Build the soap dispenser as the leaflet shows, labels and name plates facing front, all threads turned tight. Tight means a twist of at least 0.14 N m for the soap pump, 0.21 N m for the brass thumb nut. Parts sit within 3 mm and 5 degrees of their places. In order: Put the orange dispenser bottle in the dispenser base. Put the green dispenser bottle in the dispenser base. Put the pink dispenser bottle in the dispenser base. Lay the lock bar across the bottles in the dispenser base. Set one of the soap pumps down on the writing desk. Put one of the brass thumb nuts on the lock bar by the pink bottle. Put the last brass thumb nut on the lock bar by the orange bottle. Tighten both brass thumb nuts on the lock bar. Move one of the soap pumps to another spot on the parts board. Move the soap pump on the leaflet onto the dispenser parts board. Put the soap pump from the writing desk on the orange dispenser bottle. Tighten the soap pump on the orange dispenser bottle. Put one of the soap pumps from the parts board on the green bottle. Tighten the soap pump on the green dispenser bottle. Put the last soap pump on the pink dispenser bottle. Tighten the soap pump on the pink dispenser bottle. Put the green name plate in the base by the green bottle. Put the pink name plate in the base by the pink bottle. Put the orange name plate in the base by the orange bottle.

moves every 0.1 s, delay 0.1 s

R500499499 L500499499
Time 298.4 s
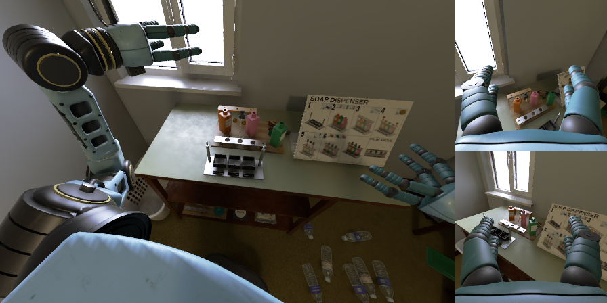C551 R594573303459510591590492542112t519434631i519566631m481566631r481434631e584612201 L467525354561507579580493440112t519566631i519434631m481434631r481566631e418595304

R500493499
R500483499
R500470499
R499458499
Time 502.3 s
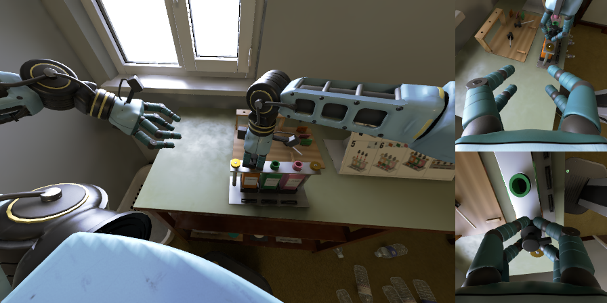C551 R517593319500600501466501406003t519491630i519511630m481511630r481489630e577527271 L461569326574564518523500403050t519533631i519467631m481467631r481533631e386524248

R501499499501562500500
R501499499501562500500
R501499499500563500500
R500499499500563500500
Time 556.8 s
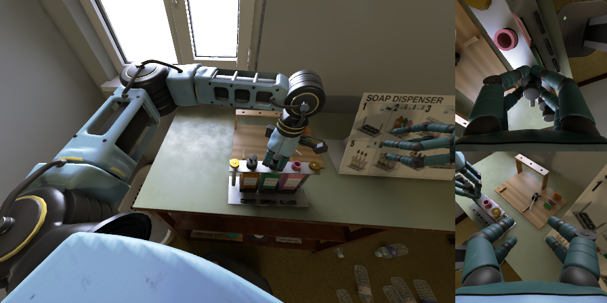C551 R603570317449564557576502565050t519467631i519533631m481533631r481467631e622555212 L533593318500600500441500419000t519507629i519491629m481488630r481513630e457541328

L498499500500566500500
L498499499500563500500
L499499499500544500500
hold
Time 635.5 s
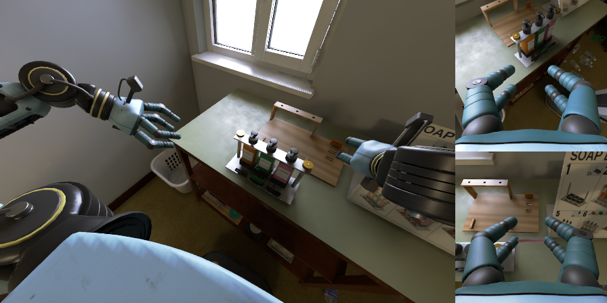C551 R577572308544563564582500443041t518471631i519529631m481529631r481471631e613519227 L461569326575564517523499403049t518533631i519468631m481467631r481533631e380544252

R449541495496499503500e469499556
R455547494
R458549496497499503500
R458549500497499503500
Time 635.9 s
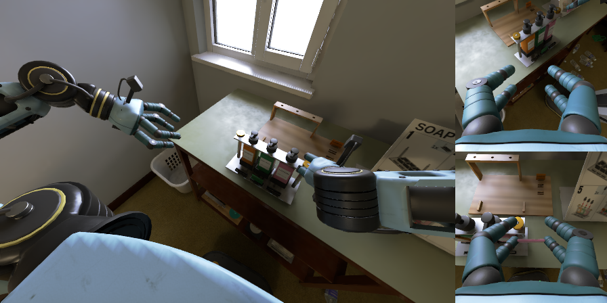C551 R558586306543567561582500443041t518471631i519529631m481529631r481471631e602516247 L461569326575564517523499403049t518533631i519468631m481467631r481533631e380543252

R458548504497499503500
R458547506
R465543509498499502500m500494500
R476538512r500505500
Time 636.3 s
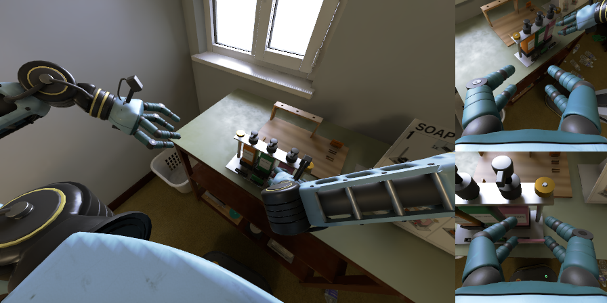C551 R543604307541570559583500444041t518471631i519529631m481529631r481471631e588525265 L461569326575564517523499403049t518533631i519468631m481467631r481533631e380543251

R490530515499499502500m500494499
R502522516r500506500
R507513513r500506499
hold
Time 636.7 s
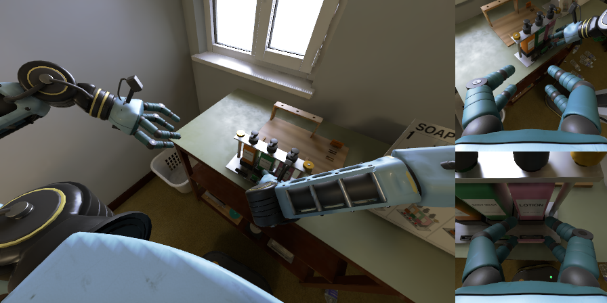C551 R540615313540571558583500444041t518471631i519529631m481529631r481470632e581534271 L461569326575564517523499403049t518533631i519468631m481467631r481533631e381543251

hold
Rr500507499
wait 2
R501500499r500507498
R501502499501500499500
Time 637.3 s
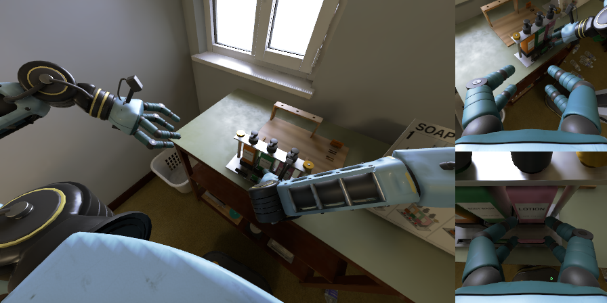C551 R541615314539571559583500444041t518471631i519529631m481529631r481471631e582534271 L461569326575564517523499403049t518533631i519468631m481467631r481533631e380543251

R501504499502500499500
R501505499
R500505499m500493499
R500505499r500506499
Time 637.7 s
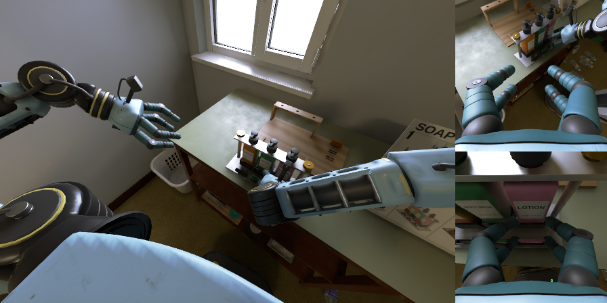C551 R541617314540570560583500444041t518471631i519529631m481530631r481471631e581535271 L461569326575564517523499403049t518533631i519468631m481467631r481533631e380543251

R500506499
R501506499
R501505499
hold
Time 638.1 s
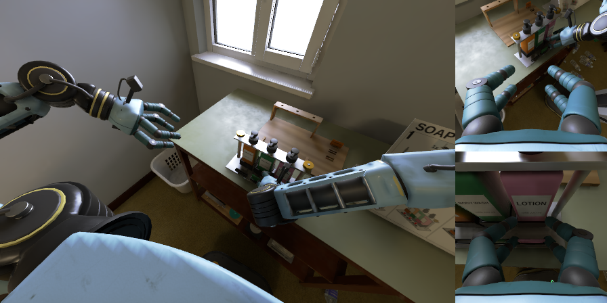C551 R541619314540570560583500444041t518471631i519529631m481530631r481471631e581537272 L461569326575564517523499403049t518533631i519468631m481467631r481533631e380543251

hold
Rm500492498
hold
hold
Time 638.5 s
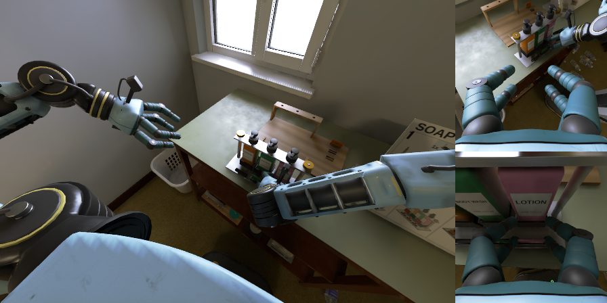C551 R541620314540570560583500444041t518471631i519529631m481529631r481471631e581537272 L461569326575564517523499403049t518533631i519468631m481467631r481533631e380544251

Rt500495500i500505500m500498499r500501500
Rm500499499r500500499
Rm500500499r500499500
Rm500501500
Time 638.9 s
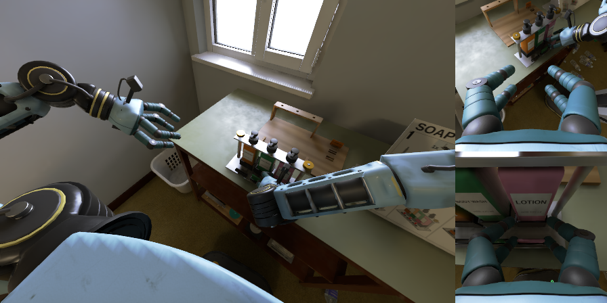C551 R541620314540570560583500444049t518467631i519532631m481529630r481469631e581537272 L461569326575564517523499403049t518533631i519468631m481467631r481533631e380543251

Rr500499500
Rm500502501r500499500
Rm500503501r500498500
Rr500498500
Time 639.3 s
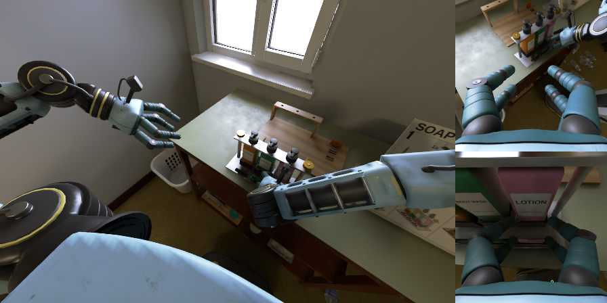C551 R541620314540570560583500444051t518467631i519533631m481531631r481468631e581537272 L461569326575564517523499403049t518533631i519468631m481467631r481533631e380544251

Rm500502500
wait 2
R497489494e498491499
R494477490
R494462489501501499500
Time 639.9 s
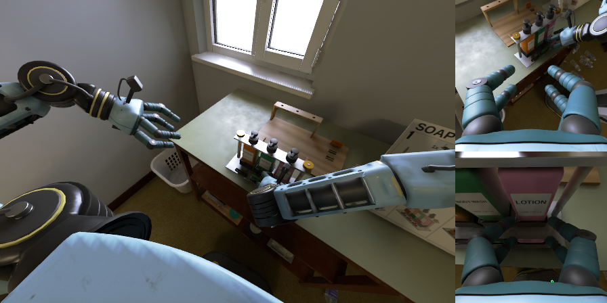C551 R541619314540570560583501444051t518467631i519533631m481533631r481467631e581536272 L461569326575564517523499403049t518533631i519468631m481467631r481533631e380543251

R496451492502502498500
R502443499504504498500
R507439506505505497500
R513437512506506496500
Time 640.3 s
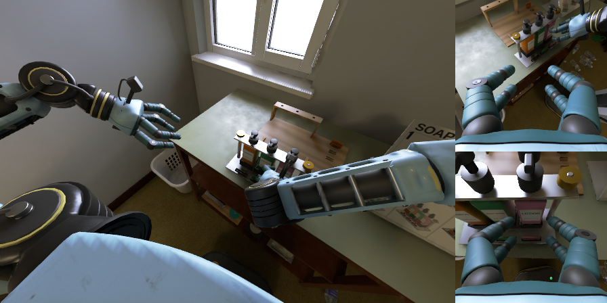C551 R539603311542568561582501443051t518466631i519534631m481534631r481467631e582528269 L461570326575564517523499403049t518533631i519468631m481467631r481533631e381544251

R517438515507506494500
R525446521509506488500
R535456527511506480500
R543471532512506473500
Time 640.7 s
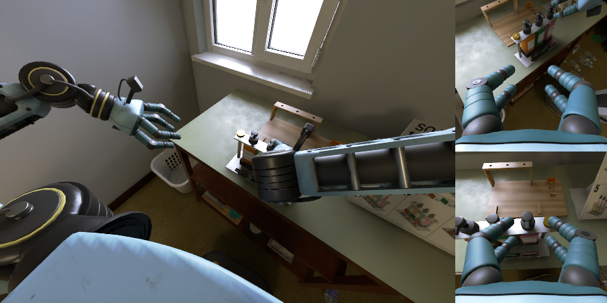C551 R545582317550560563578500437051t518466631i519534631m481534631r481467631e585518263 L461570326575564517523499403049t518533631i519468631m481467631r481533631e380544252

R549482535513506470500
R552490536514506468500
R554493537514505469500e479505512
R555494536511504475500
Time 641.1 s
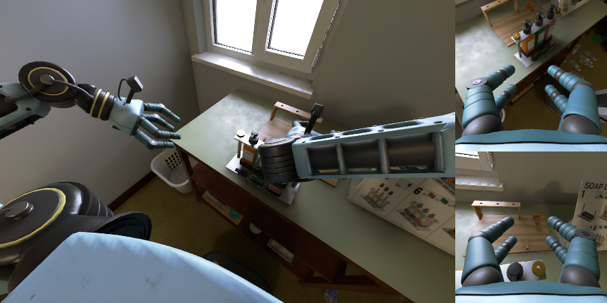C551 R562573330570529565570485431051t518466631i519534631m481534631r481467631e580515264 L461570326575564517523499403049t518533631i519468631m481467631r481533631e381543251

R556493535507503483500
R557493533502501494500
R558493532499500503500
R559493531497499509500
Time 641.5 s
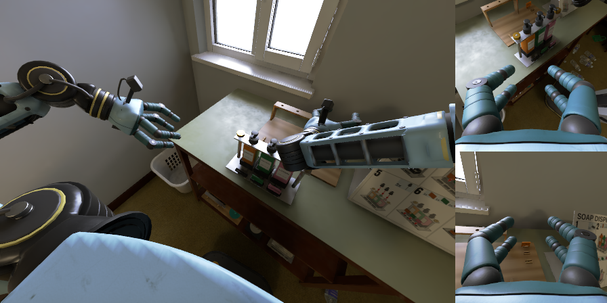C551 R581570343577506563562476426051t518466631i519534631m481534631r481467631e578517265 L461569326575564517523499403049t518533631i519468631m481467631r481533631e381543251

R559496531495499512500e532508487
R556506530494498514500e534517489
R551520528493496516500e534527492
R540538521492495518500e530533494
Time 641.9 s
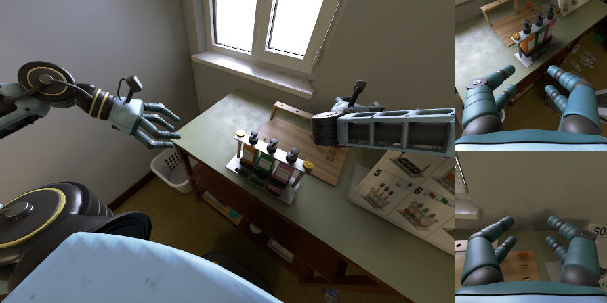C551 R601570355576519562565481427051t518466631i519534631m481534631r481467631e589520262 L461569326575564517523499403049t518533631i519468631m481467631r481533631e380544251

R529551514491493519500
R519559509491493519500
R512562506492493519500e515535499
R510561505492493518500e513537499
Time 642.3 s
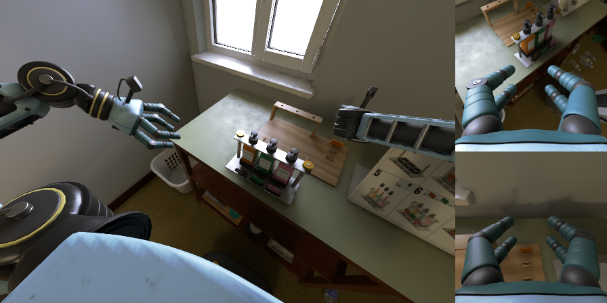C551 R612587362565542563573488433051t518466631i519534631m481534631r481467631e597532261 L461569326575564517523499403049t518533631i519468631m481467631r481533631e380544251

R509557504493494516500
R508546503495495513500
R506534501496496510500
R503518500
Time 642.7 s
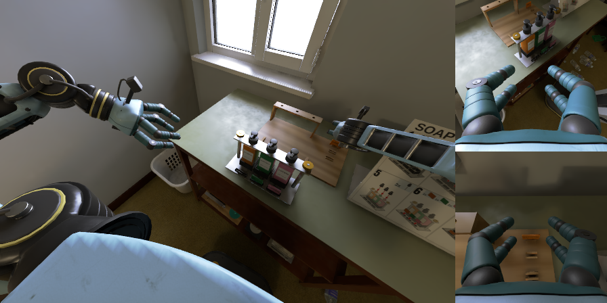C551 R615607365551559562579497439051t518466631i519534631m481534631r481467631e600544261 L461570326575564517523499403049t518533631i519468631m481467631r481533631e380544251

R501508499
hold
hold
hold
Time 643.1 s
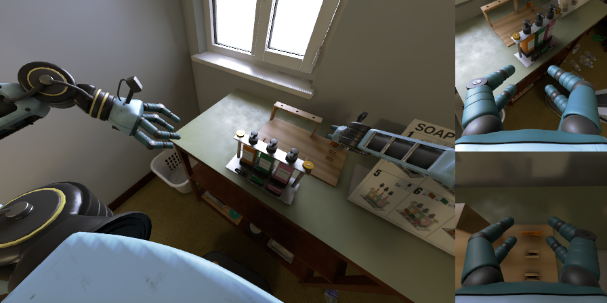C551 R616612365546563562580500440051t518466631i519534631m481534631r481467631e600546261 L461570326575564517523499403049t518533631i519468631m481467631r481533631e380544251

R504505502t500497500i500503500m500503500r500496500
R507511506
R508515508t500497500i500503500m500503500
R508515508
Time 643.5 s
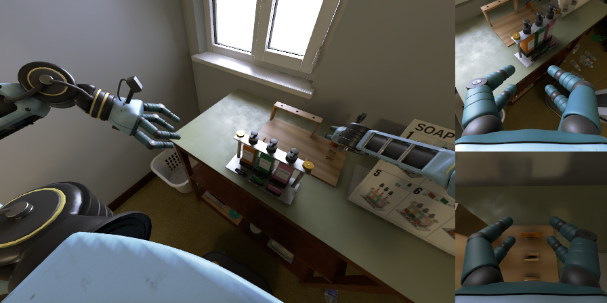C551 R617615367546563562580500440055t518464631i519536631m481536631r481464631e599548262 L461570326575564517523499403049t518533631i519468631m481467631r481533631e380544251

R507512507
R505509505
R503505503
hold
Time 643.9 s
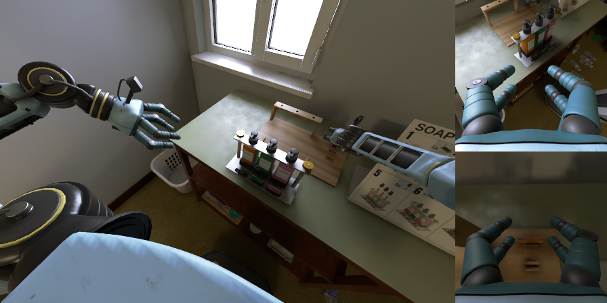C551 R619619369546563562580500440057t518463631i519537631m481537631r481463631e596553265 L461570326575564517523499403049t518533631i519468631m481467631r481533631e380544251

hold
hold
R501499498t500505500i500495500m500495500r500505500
hold
Rt500505500i500495500m500495500r500505500
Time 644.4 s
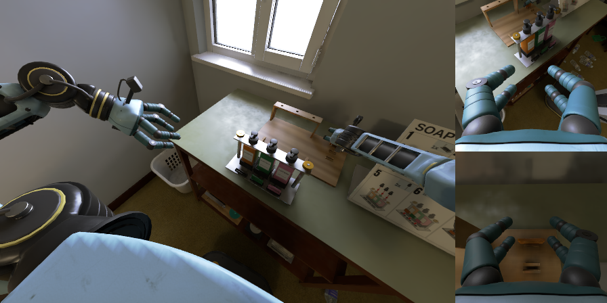C551 R620620370546563562580500440053t518465631i519535631m481535631r481465631e595554265 L461570326575564517523499403049t518533631i519468631m481467631r481533631e380544251

R500499499t500505500i500495500m500495500r500505500
Rt500503500
Rt500506499i500491499m500491499r500509499
Rt500502500i500498500m500498500r500502500
